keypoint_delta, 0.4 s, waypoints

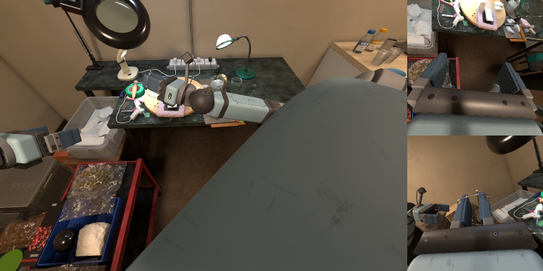R -165 273 425, -93 -23 29, 20 34 92, 17. L -379 318 251, 21 53 82, 98 -13 -16, 94. Camera 1406, 0 79 62, 100 0 0

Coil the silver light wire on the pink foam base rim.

R477492527505479501487522481 L500500500
